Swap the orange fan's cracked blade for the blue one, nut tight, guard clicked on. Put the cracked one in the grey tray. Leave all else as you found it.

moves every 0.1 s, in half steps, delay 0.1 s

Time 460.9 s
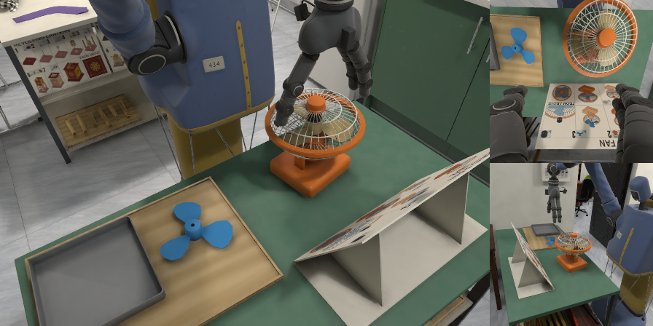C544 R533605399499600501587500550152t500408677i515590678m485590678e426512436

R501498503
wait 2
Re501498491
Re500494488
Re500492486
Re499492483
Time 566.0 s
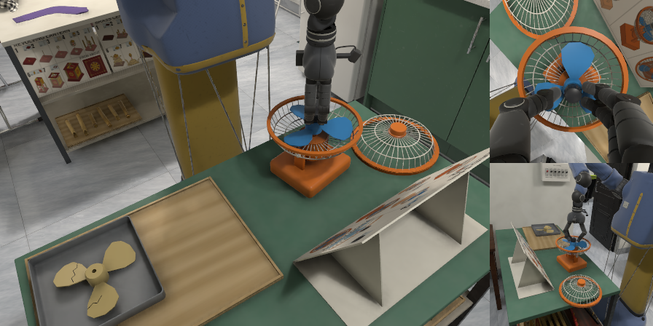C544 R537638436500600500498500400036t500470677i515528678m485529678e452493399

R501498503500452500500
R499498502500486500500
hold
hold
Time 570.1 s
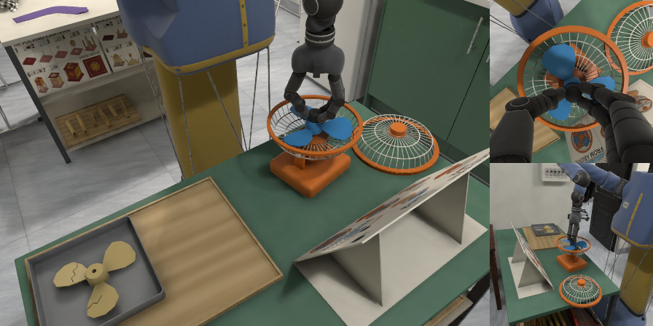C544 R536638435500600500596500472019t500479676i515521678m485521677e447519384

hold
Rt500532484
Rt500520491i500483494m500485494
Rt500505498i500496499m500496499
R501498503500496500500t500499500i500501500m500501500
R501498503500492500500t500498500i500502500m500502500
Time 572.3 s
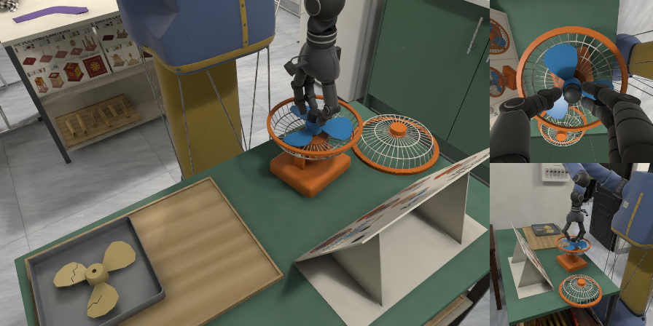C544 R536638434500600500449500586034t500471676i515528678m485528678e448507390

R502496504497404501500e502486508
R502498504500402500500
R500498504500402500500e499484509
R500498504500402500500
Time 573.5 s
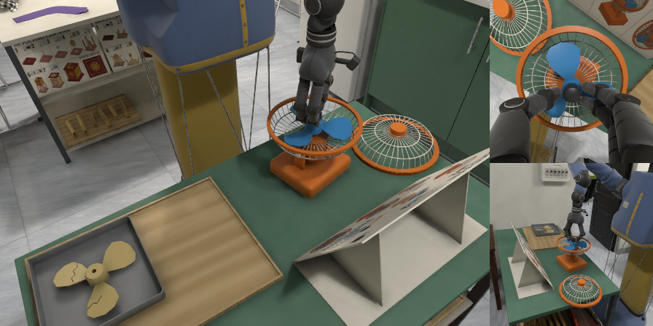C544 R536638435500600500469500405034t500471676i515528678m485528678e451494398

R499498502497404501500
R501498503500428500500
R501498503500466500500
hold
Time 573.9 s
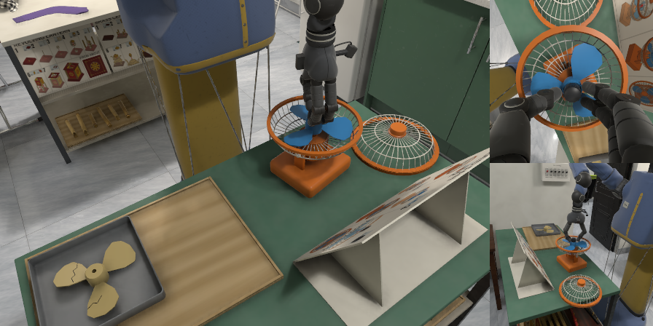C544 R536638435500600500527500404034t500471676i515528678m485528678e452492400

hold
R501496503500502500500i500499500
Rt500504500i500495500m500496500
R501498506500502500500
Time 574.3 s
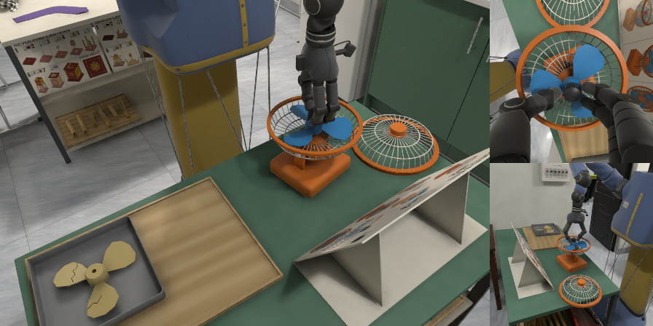C544 R536638435500600500528500404034t500471676i515528678m485528678e452491400

Ri500495500m500496500
R502498504500502500500t500504500i500495500m500496500
R501498503500504500500i500500499m500496501
R501498503500512500500t500499501i500501500m500496501e498500499
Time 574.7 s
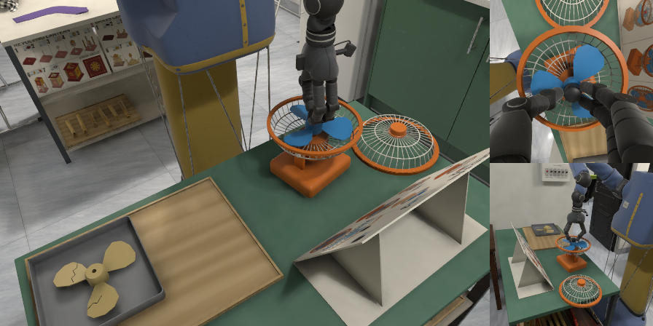C544 R536638435500600500527500404025t500476676i515523678m485524678e452492400

R501498503500544500500m500495500
R502498504500578500500t500506498i500494499m500495498
R502498504500594500500t500520492i500484495m500485494e495522485
R503498502500596500500t500531485i500475490m500477489
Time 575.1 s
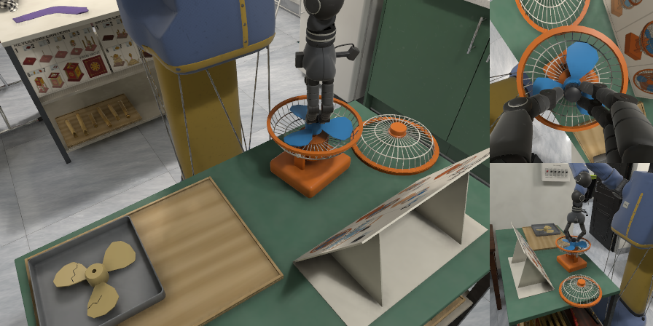C544 R536638436500600500495500400025t500475677i515524678m485521679e452493399

R503498502500596500500t500533483i500474488m500475488e495520485
R502498501500596500500i500474489m500475489
R502496501500596500500t500532484e495520485
R500496500500596500500
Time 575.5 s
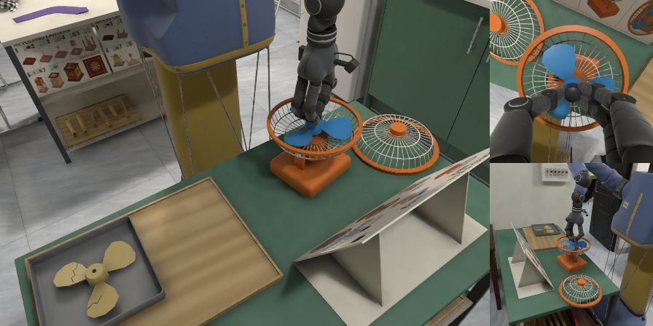C544 R537639436500600500424500435019t500478675i515521677m485519677e451498396

R500496500500596500500e494518487
R500496500500596500500
R500496500500596500500e496518488
R497496501502596501500
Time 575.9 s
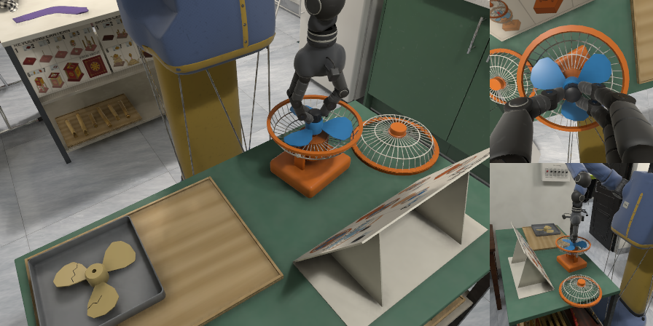C544 R537639435501600500400501501019t500478675i515521677m485519677e450502393

R497496501502596501500e495518490
R497496501502596501500
R497496501499596502500
R496496502499596502500e497518489
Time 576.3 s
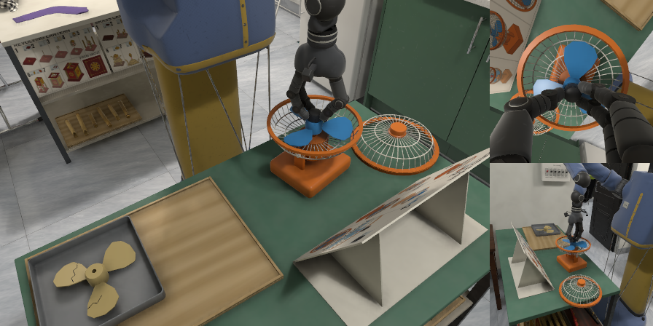C544 R537639435501600500420500559019t500478675i515521677m485519677e449505391

R496496502502596501500
R496496502502596501500e493520489
R495496504502596501500
R495496504502596501500e494516491
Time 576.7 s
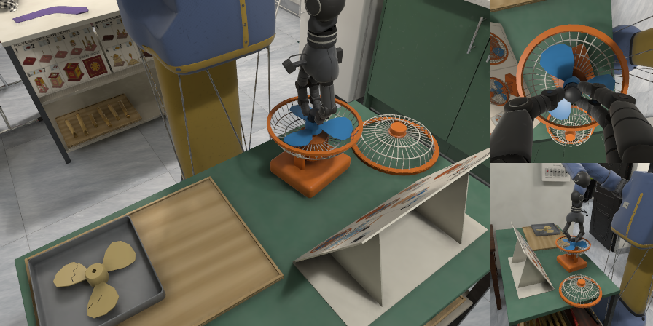C544 R537639434500600500479500598019t500478675i515521677m485519677e448509389

R495496504502594501500
R497496505500594500500e496516491
R497496505500592500500
R497496505502586501500e494516491
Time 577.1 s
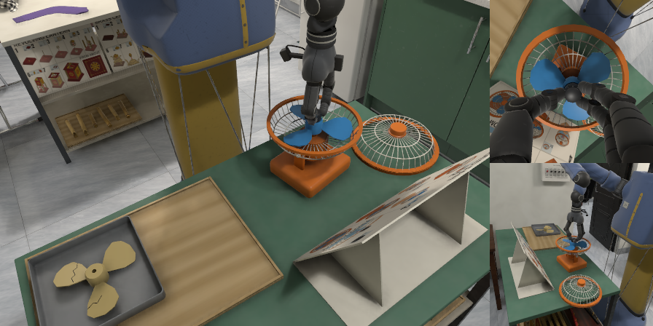C544 R536639434500600500548500588019t500478675i515521677m485519678e448512387

R499496506502578501500
R499496506500570500500
R499496506500560500500e495514492
R500496504501550498500
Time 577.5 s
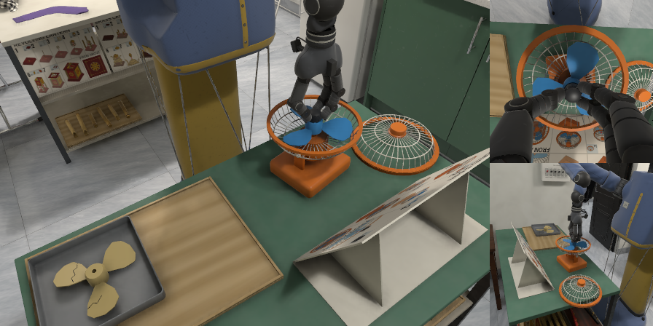C544 R536638435500600500588500547019t500479675i515520677m485520678e448515386

R501498503501530498500m500472488
R501498503500512500500
hold
hold
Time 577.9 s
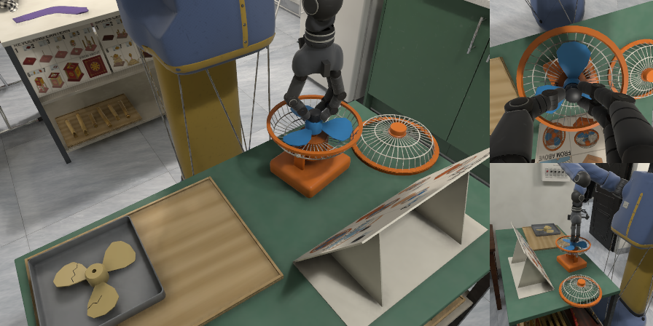C544 R536638435500600500597500525019t500479675i515520677m485521678e447516385

R501498503500542500500e493506496
R501498506501576498500
R501498503500560500500
Rt500530486i500478490m500469486
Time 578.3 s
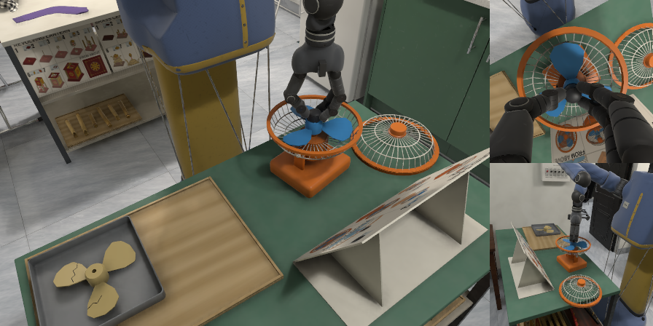C544 R536638436500600500600500500018t500480675i515517677m485522679e447517385

hold
hold
Rt500515494i500490496m500483494
Rt500500499i500499500m500499500
R501498498t500499500i500501500m500501500
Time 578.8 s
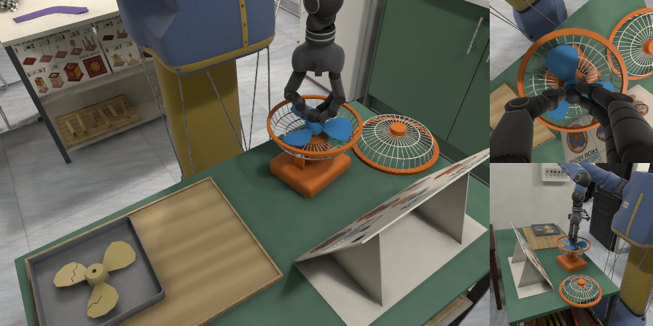C544 R536638436500600500599500490017t500480675i515516677m485523679e448518385

R499496497t500498500i500503500m500502500
R499486497t500497500i500504500m500503500
R500472500t500492501i500510500m500508500e488480504
R502462504t500481501i500521500m500515499e489454517
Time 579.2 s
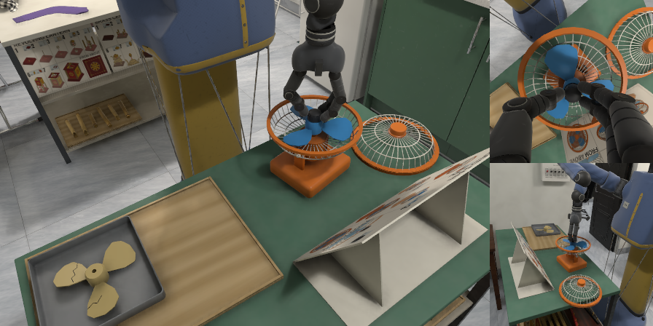C544 R536636435500600500599500489025t500476675i515521678m485526679e446516385

R507460507t500485501m500512499e494442525
R517466511500500500500i500512500e505458522
R528474513i500503500e517478515
R540486516e531494510
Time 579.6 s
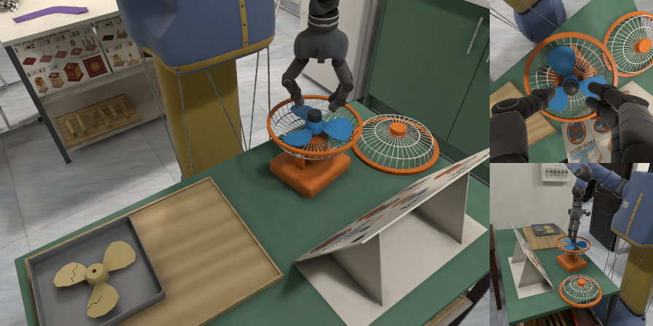C544 R537630436500600500599500489056t500460676i515540678m485539678e447507390

R552494519e545500512
R572498529e568504516
R591498536e586506525
R602498540e596506532
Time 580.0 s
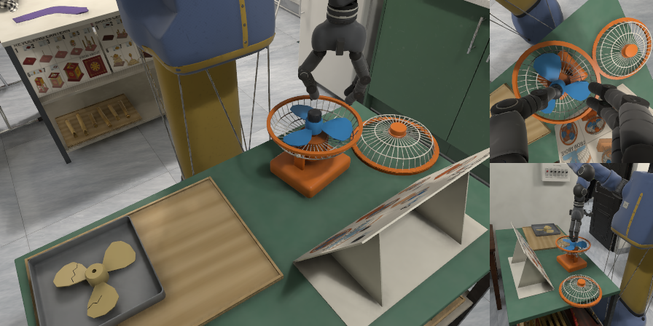C544 R551628440500600500599500489057t500460676i515540678m485539678e463506395

R607498541e595508536
R607498541e593510540
R605500540e592514541
R605508540e591520543
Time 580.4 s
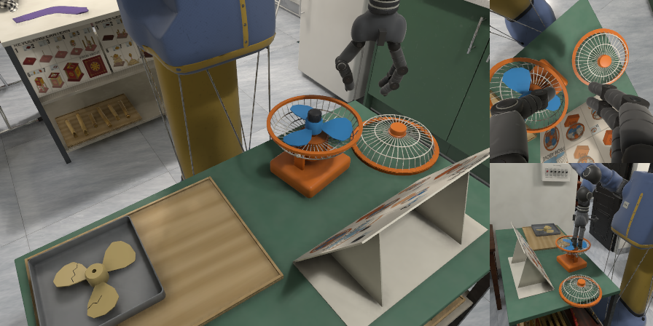C544 R571628447499600500599501489057t500460676i515539678m485539678e479506402

R601524538e588526544
R588550534
R570572527
R544592516
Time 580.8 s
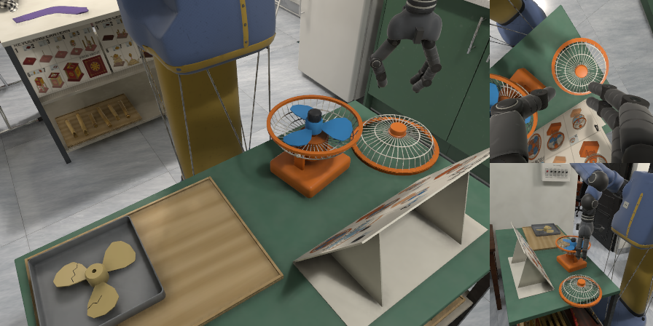C544 R594636455499600500599501489057t500460676i515539678m485539678e503515413

R521598508
R505586503
R499568502
R498544503
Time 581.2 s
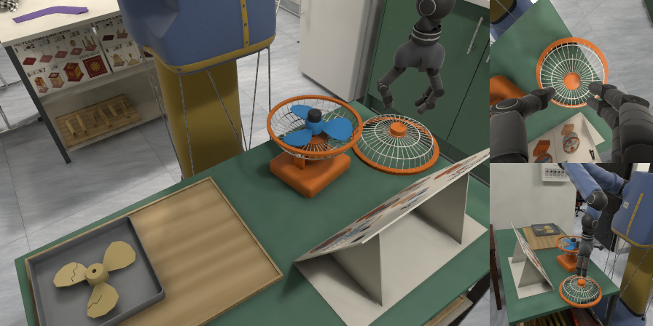C544 R599655457499600500599501489057t500460676i515539678m485539678e510528412

R496528502
R497512501
hold
hold
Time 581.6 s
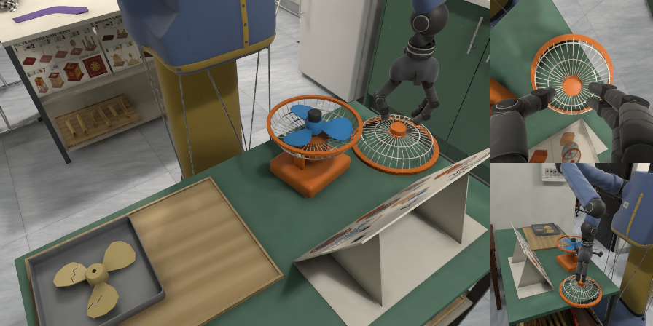C544 R599661457500600500599500489057t500460676i515539678m485539678e510531411

hold
hold
R501510503
R499522502
R499532502
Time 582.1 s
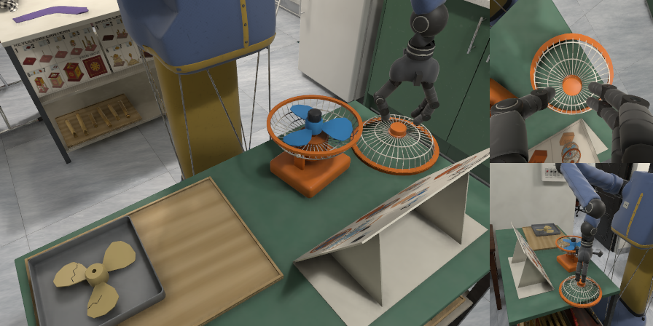C544 R599662457500600500599500489057t500460676i515539678m485539678e511533411

R500534500
R501530503
R501520503
R499508502
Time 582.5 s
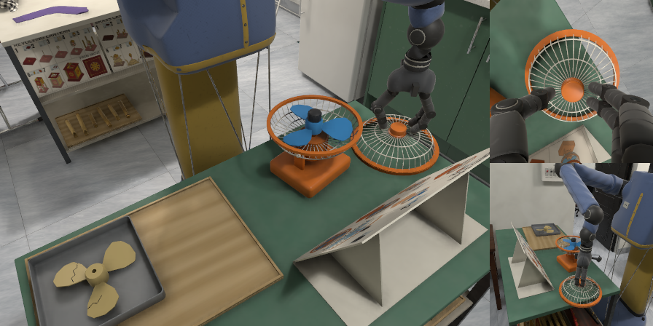C544 R599669457500600500599500489057t500460676i515539678m485539678e512538410

hold
hold
hold
Rt500504501i500495501m500495500
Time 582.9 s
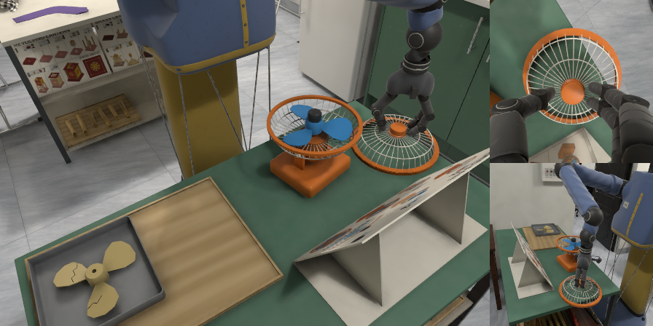C544 R599670456500600500599500489057t500460676i515539678m485539678e512538410

hold
Rt500504500i500495500m500495500
Rt500505500i500494500m500494500
Rt500505500i500494500m500495500
Rt500505500i500494500m500495500
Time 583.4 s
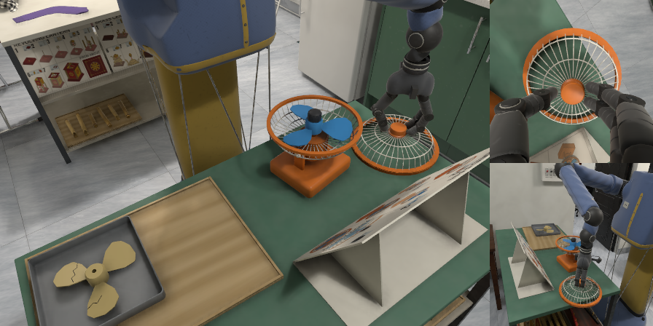C544 R599670456500600500599500489045t500465677i515533678m485533678e512538410

Rt500505500i500494500m500495500
Rt500505500i500499500m500495500
Rt500505500m500495500
Rt500501500i500498500m500499500
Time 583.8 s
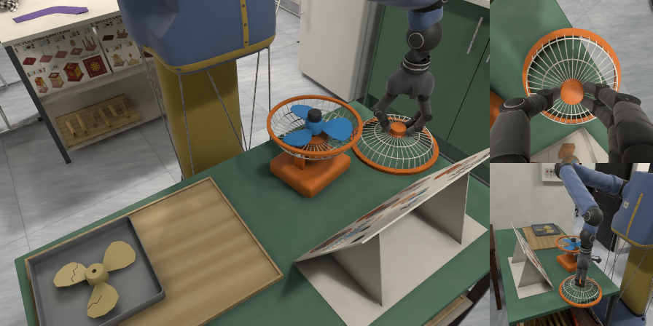C544 R599670456500600500599500489036t500470677i515529679m485528678e512538410

Rt500513496i500487497m500490497
Rt500523491i500479493m500482494
R501492503t500526490i500479493m500480493
R501478503t500526489i500478492m500480493
R499452502t500527489m500479493
R499424502i500477492e486456503
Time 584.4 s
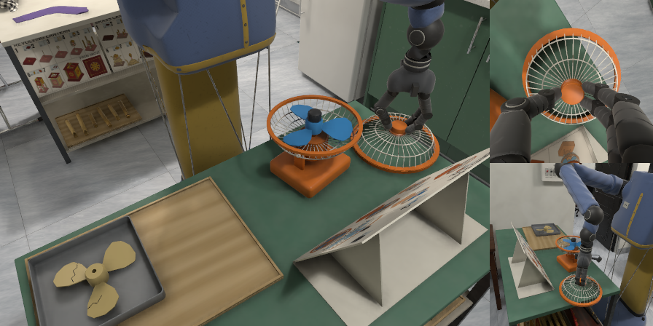C544 R599667457500600500599500489032t500472676i515527678m485526678e512537410

R501404503t500529488i500475491m500477492e481440507
R500394504t500532486i500473490m500475491e480436509
R501388503t500534484i500471489m500473489e478436510
R500388500e478436512
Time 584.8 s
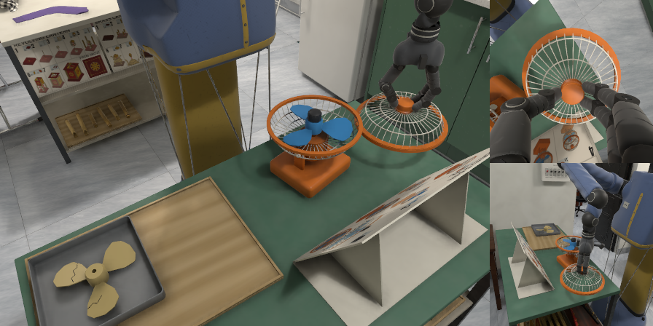C544 R599647457500600500599499489031t500473676i515527678m485526678e507525411

R496390500e475438513
R487396499e470442510
R468410491e455428507
R442430483e436422500
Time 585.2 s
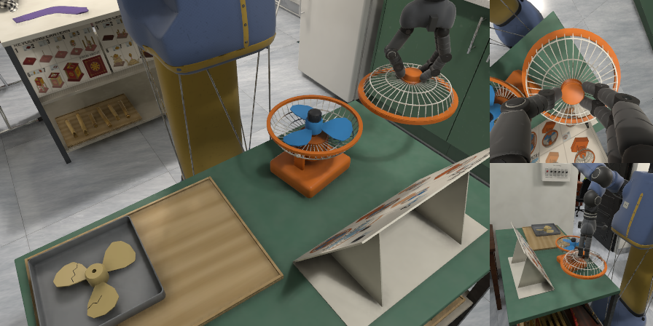C544 R596622455500600500599500489031t500473676i515527678m485526678e498506414

R420454473e423446480
R406478469e415478459
R399494465e411494449
R397498464e409496450
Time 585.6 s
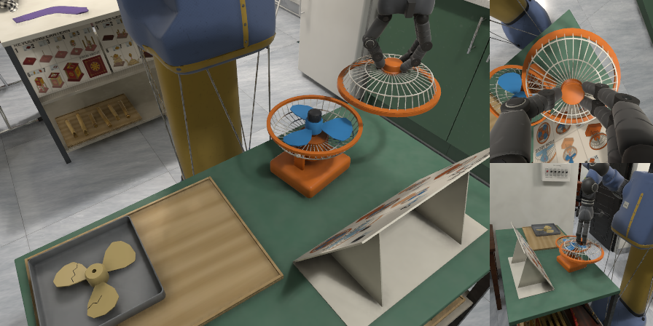C544 R576616449501600500599499489031t500473676i515527678m485526678e480498407

R396498466e406498455
R397498468e405498459
R400500468e405500464
R404498468e407502468
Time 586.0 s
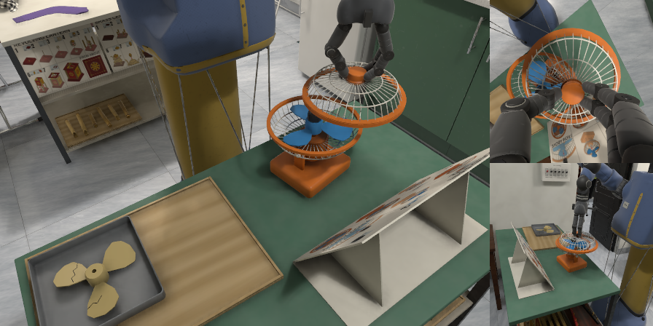C544 R554616441501600500599499489031t500473676i515527678m485526678e458497399

R415498473e417504474
R431498478e430502480
R450498485e449502487
R468498491
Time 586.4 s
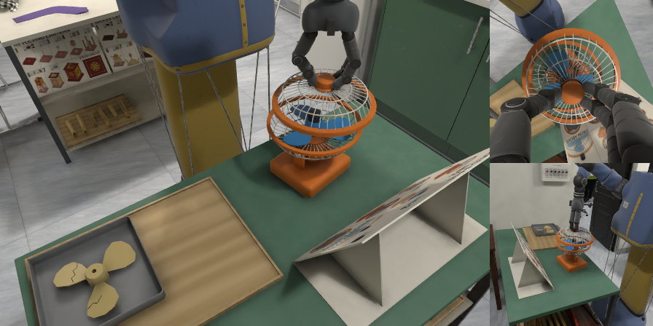C544 R538616436501600500599499489031t500473676i515527678m485526678e443497394

R483498497
hold
hold
hold
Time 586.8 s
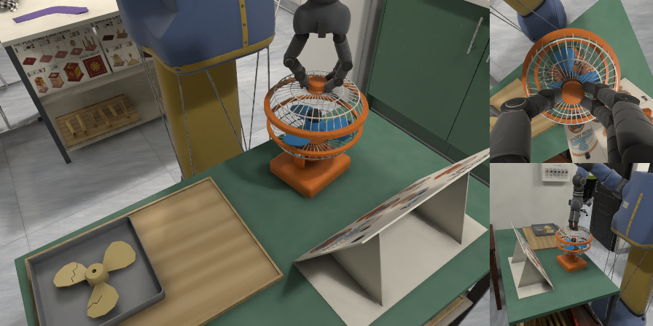C544 R536617435500600500599500489031t500473676i515527678m485526678e441497394

hold
hold
R499510502
R501524503
R501538503
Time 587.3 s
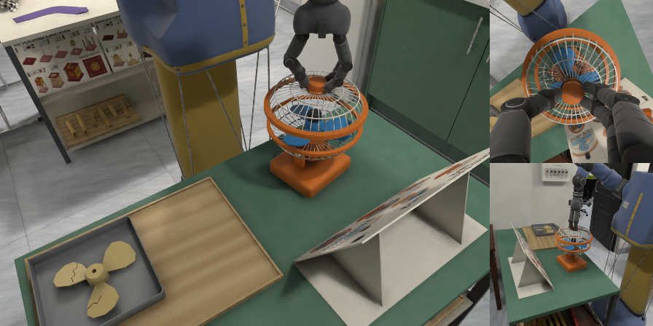C544 R536617435500600500599500489031t500473676i515527678m485526678e441498394

R501542503
R501540503e508526486
R501532503e508520491
R500524504e505516492
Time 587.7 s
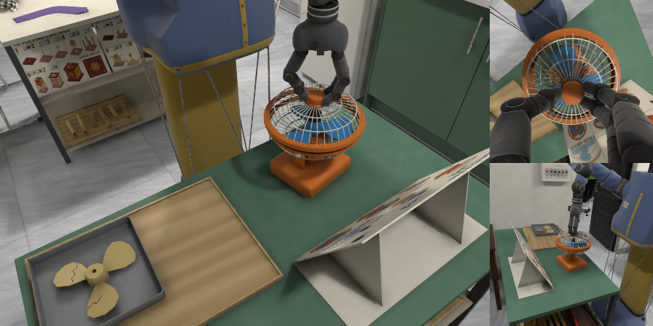C544 R536627435500600500599500489031t500473676i515527678m485526678e444504391

R500516504
R500514504
R501520503
R501524503
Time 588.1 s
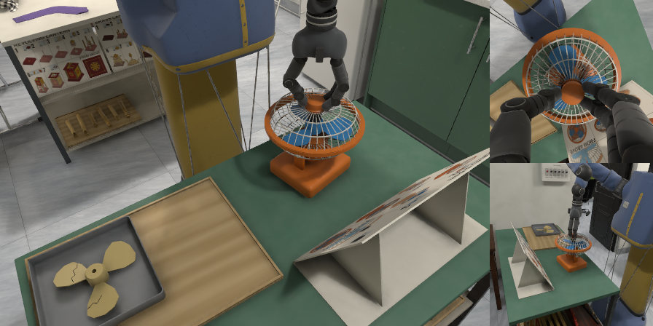C544 R536630435500600500599500489031t500473676i515527678m485526678e445505390

R500526504
R500528504
hold
hold
R498520503
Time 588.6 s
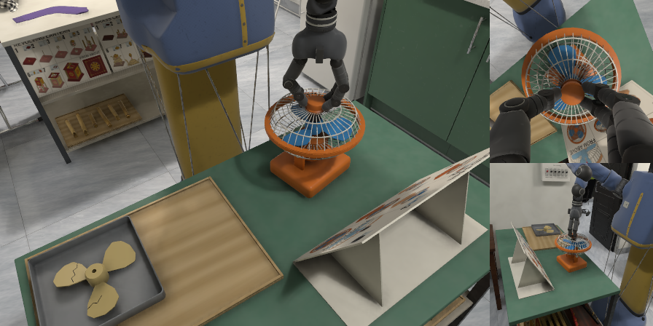C544 R536630435501600500599499489031t500473675i515527677m485525677e445506390

R498514503
R498508503
R500500504
R500496504
R500492504
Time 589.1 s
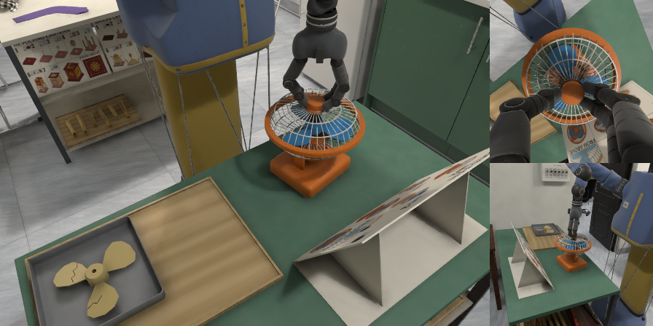C544 R536630435500600500599500489031t500472675i515527678m485525677e445506390

hold
R500492504
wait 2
R500494504t500518494i500485496m500486496
R500496504t500499500i500499500m500499500
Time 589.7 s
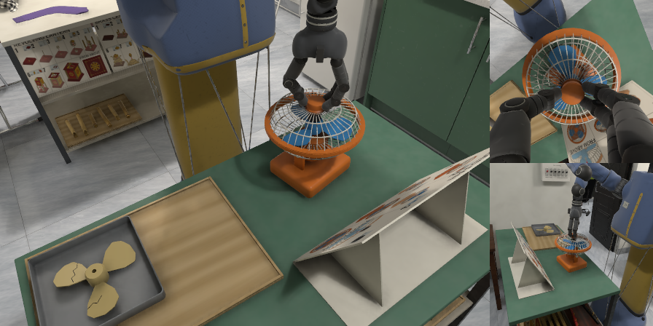C544 R536630435500600500599500489032t500472676i515527678m485526678e444505390

Rt500498500i500501500m500501500
Rt500497500i500502500m500502500
R500486504t500497500i500503500m500503500
R501472503t500492500i500508499m500508499e489484507
R501458503t500484500i500517499m500519499e484474511
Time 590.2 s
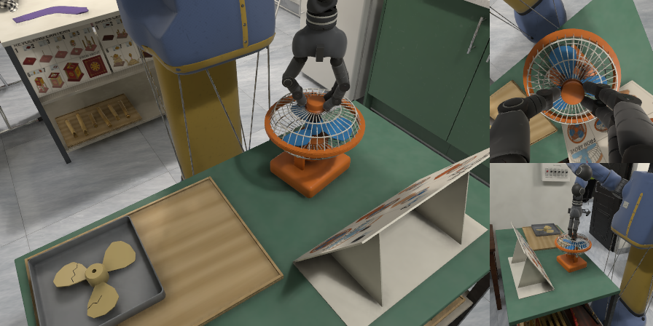C544 R536628435500600500599500489039t500469676i515531678m485530678e444503391

R499450506t500481501i500519500m500520500e481474512
R495450511e481474512
R490456520
R486466529t500497500
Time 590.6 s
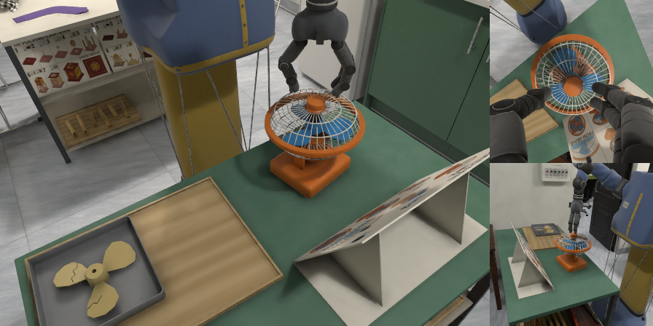C544 R535618436500600500599500489077t500450677i515549678m485549678e440497394

R481476538
R475482548
R469486556e490488505
R469488556e491488506
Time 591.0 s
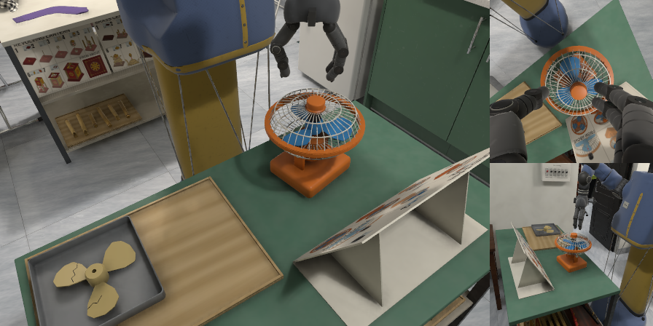C544 R531614443500600500599500489080t500448677i515550678m485550678e439495395

R473490551e492492505
R481492538e494496501
R490494524e494500499
Re495504497
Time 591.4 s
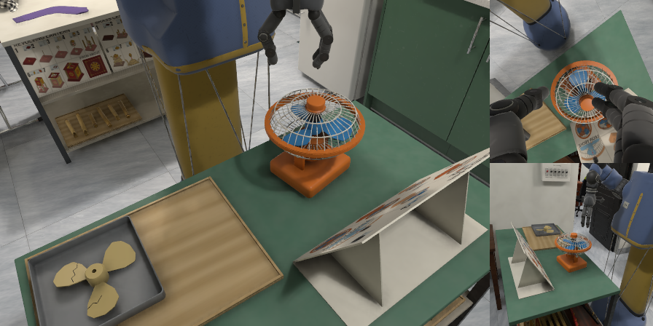C544 R525611453500600499599500489080t500448677i515550678m485550678e438491397

hold
R501498503
hold
hold
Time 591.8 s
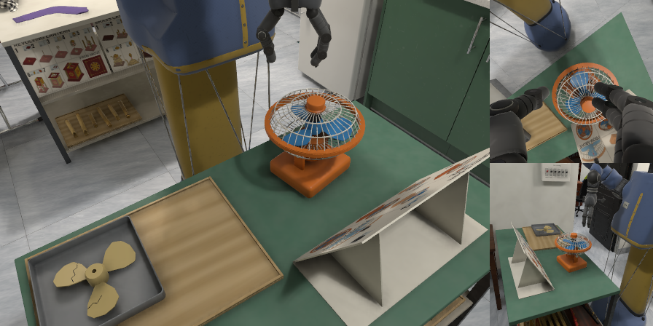C544 R524612454500600500599500489080t500448677i515550678m485550678e438492397

hold
hold
hold
hold
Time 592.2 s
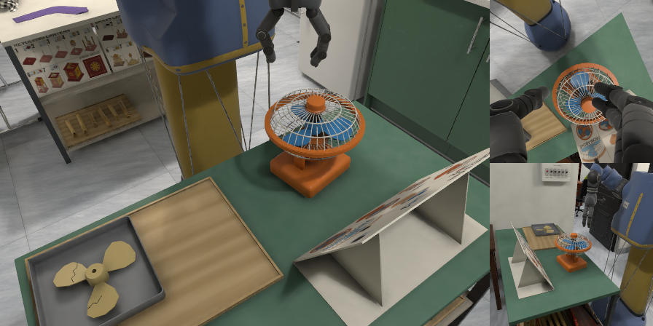C544 R524611454500600500599500489080t500448677i515550678m485550678e438492397

hold
hold
hold
hold
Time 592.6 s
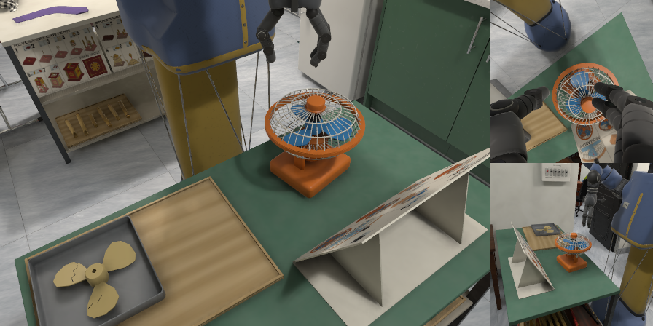C544 R524611454500600500599500489080t500448677i515550678m485550678e438492397

done
